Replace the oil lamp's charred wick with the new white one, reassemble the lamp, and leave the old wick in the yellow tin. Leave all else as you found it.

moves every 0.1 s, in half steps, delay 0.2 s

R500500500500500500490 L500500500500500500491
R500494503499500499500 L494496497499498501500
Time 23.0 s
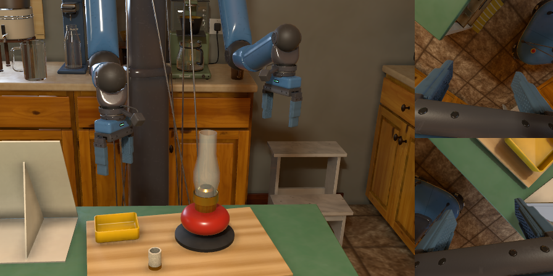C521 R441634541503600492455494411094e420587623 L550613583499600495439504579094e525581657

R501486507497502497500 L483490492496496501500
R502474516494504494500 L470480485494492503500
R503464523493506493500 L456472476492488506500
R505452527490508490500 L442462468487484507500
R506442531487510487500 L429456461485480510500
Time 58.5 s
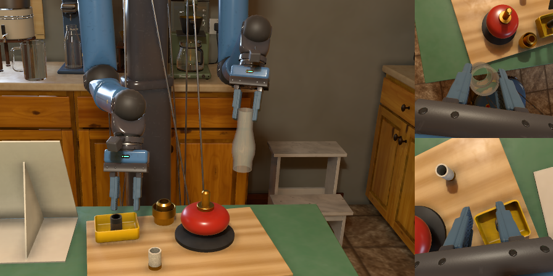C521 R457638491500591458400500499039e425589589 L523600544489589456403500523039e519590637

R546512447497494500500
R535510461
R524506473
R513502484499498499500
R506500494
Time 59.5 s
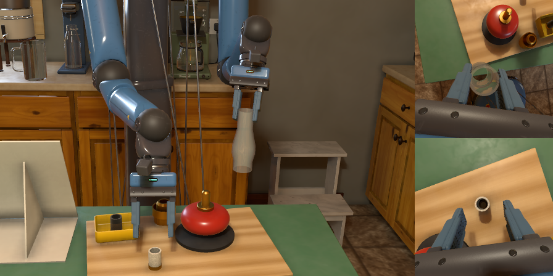C521 R472643474504590457400500492061e435582571 L523600543489589456403500523039e519590637

R504548482500498500460
R504540484500498500460
R501528490500500500460
R501514496500500500500
R500504500500500500462
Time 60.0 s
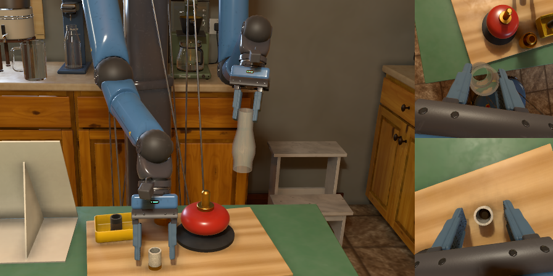C521 R474654469504590457400500491061e438579564 L523600543489589456403500523039e519590637

hold
hold
R500498500
hold
R500498500500500500492
hold
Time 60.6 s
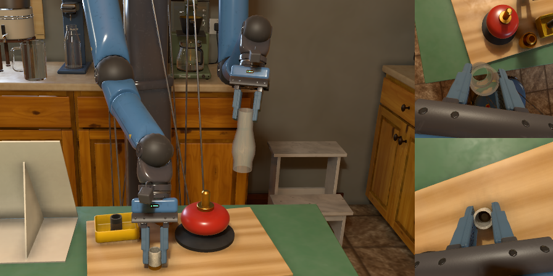C521 R474655469504590457400500492027e439578563 L523600543489589456403500523039e519590637

hold
R500486500
R500468500
R501448501
R503432503
R506416508500498500500
R511404514500496500500
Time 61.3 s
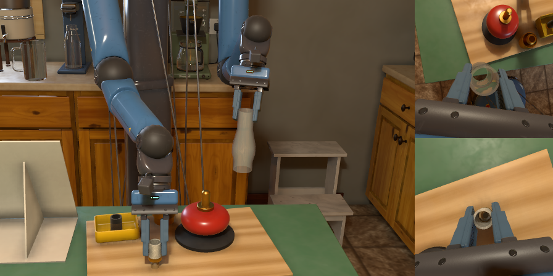C521 R474648469504590457400500492027e438579565 L523600543489589456403500523039e519590637

R524408529501492501500
R539420546501488501500
R553444563501484501500
R563470576501480501500
R567486580500480500500
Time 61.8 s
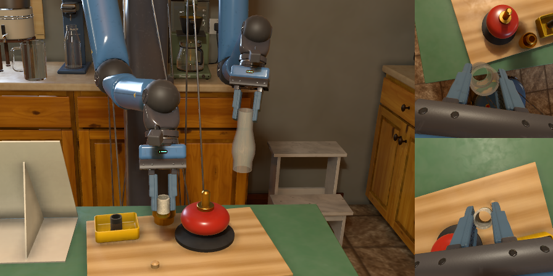C521 R479625475506590457401500486027e438582570 L523600543489589456403500523039e519590637

R566494578501480499500
R559502569501482499500
R547508555500486500500
R530514538500490500500
R517516520
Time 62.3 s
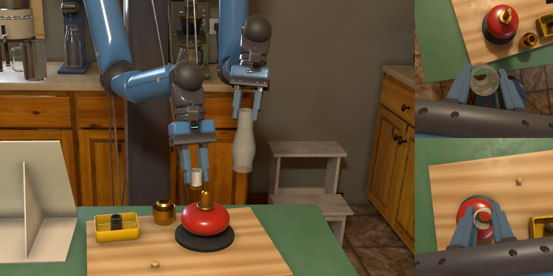C521 R496620496513590459405500468027e439585580 L523600543489589456403500523039e519590637

R507512507
hold
hold
hold
R499502501
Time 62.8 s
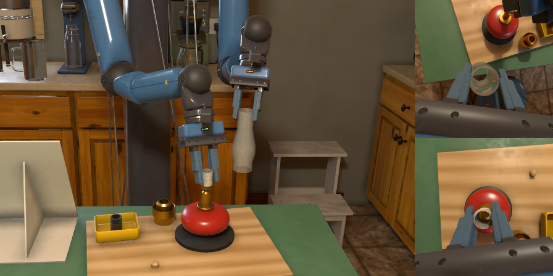C521 R500624501515590460407500464027e439586583 L523600543489589456403500523039e519590637

R499506501
R500510500
R499510499
R499510499
R500510500
R499510501
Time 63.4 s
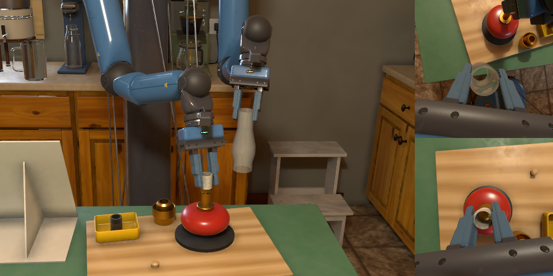C521 R500626501515590460407500464027e438586583 L523600543489589456403500523039e519590637

R499510501
R500510500
R500510500
R500510500
R500512500
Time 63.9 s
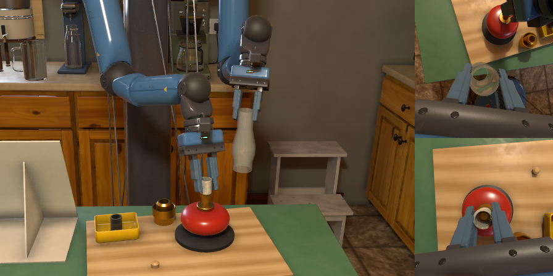C521 R500629501515590460407500464027e438586583 L523600543489589456403500523039e519590637

R500512500
R499510501
R499510501
R500510500
R500510500
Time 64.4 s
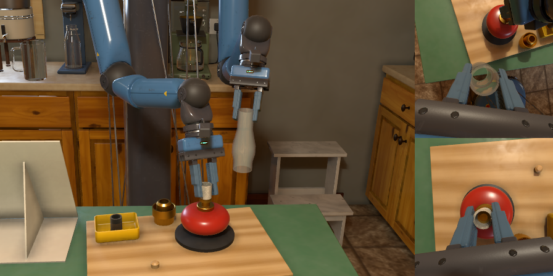C521 R500632501515590460407500464027e438586584 L523600543489589456403500523039e519590637

R500510500
R500510500
hold
hold
R500500500500498500515
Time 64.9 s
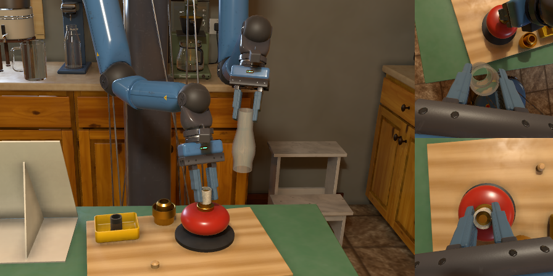C521 R500635501515590460407500464027e438586584 L523600543489589456403500523039e519590637

R500500500500498500512
hold
hold
hold
hold
R500496503
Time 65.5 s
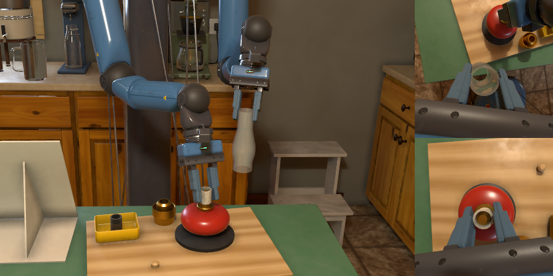C521 R500635501515590460407500464038e438586584 L523600543489589456403500523039e519590637

R497484509
R495470514
R489452523
R479444533503502500540
R452458540511504503500
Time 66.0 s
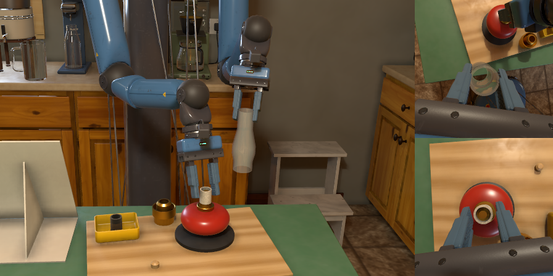C521 R499632502515590460407500464039e437587585 L523600543489589456403500523039e519590637

R427480546520504505500
R413506546526504508500
R416528541530506510500
R435548532533508510500
R458560523531506511500
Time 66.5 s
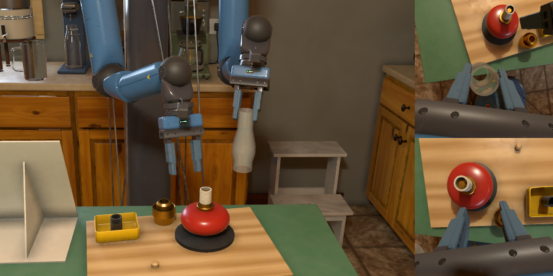C521 R485624513511595471406501466056e430589591 L523600543489589456403500523039e519590637

R478558514527506510500
R492550509521506507500
R499536504514504505500
R500522503509502506500
R497510503
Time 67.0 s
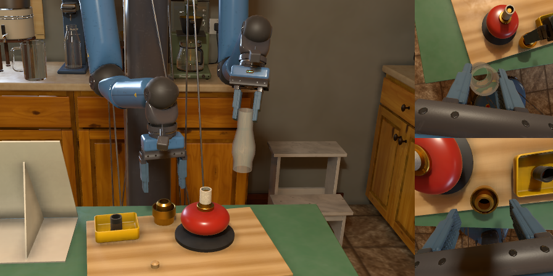C521 R474638519502600496404501472079e430588588 L523600543489589456403500523039e519590637

R499502501
hold
hold
R500514500
R500530500
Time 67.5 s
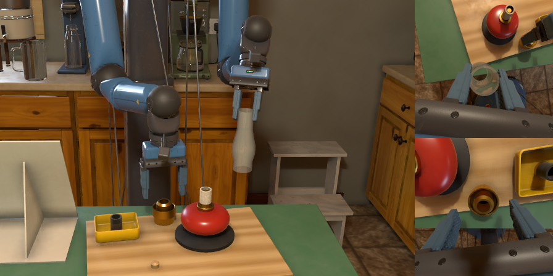C521 R474641519500600500404500473079e431588586 L523600543489589456403500523039e519590637

R500546500501500499500
R500552500501500499469
R500544500
R500532500
R500516500
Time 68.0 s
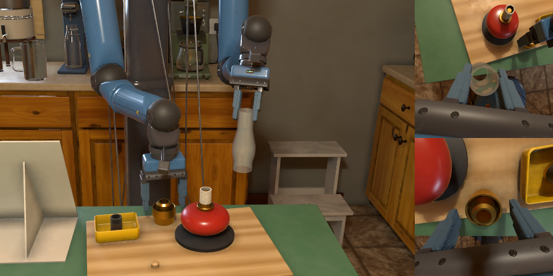C521 R474650519500600501404500473079e431588586 L523600543489589456403500523039e519590637

R500504500
hold
hold
hold
hold
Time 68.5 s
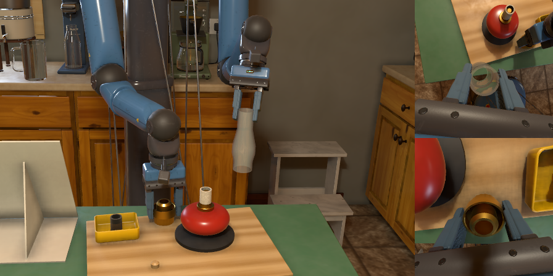C521 R474655519500600500404500473058e431588585 L523600543489589456403500523039e519590637

R501484501499500499500
R501466501496500499500
R500442500496500499500
R501422499496498496500
R503404497496498496500
R506398494494500497500
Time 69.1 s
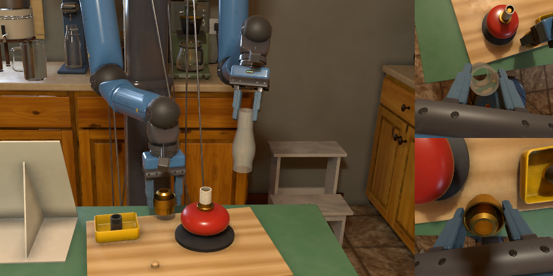C521 R474645519502600498404501473058e430588587 L523600543489589456403500523039e519590637

R525406483496498499500
R546422470500492500500
R569450455503488503500
R580480447506488506500
R577496450507488504500
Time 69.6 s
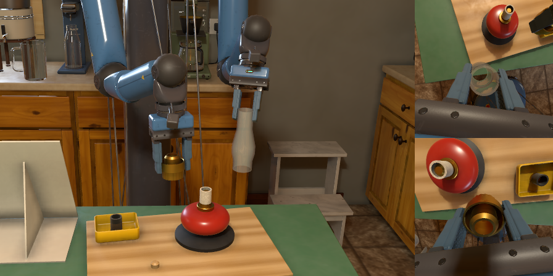C521 R482621514504600495405502469058e434586582 L523600544489589456403500523039e519590637

R566498458506490503500
R544504473503494500500
R524508484500496500500
R508506494
R503500500
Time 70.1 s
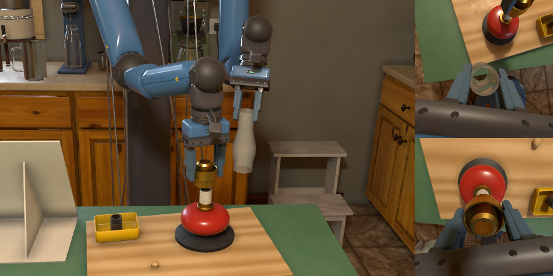C521 R499621503500600500408500461058e449576566 L523600543489589456403500523039e519590637

R500500500
hold
R500502500
R500512500
R500526500
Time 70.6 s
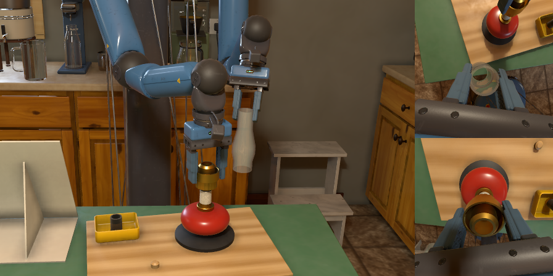C521 R500622502500600500408500460058e450575565 L523600543489589456403500523039e519590637

R499536501
R499540501
R500536500
R500528500
R500522500
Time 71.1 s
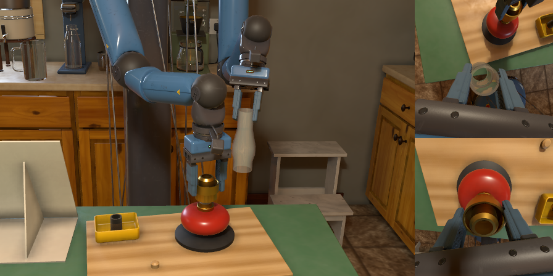C521 R499631503500600500408500460058e450575565 L523600543489589456403500523039e519590637

R499518501
R499510501
hold
hold
hold
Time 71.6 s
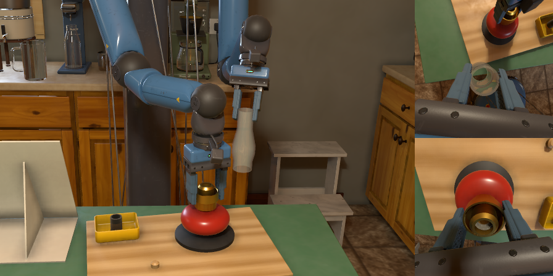C521 R499635502500600500408500460058e450575565 L523600544489589456403500523039e519590637

R500504500500522500500
R500504500500550500500
R500504500500578500500
R500504500501598499500
R501504501501608499500
R501504501500610500500
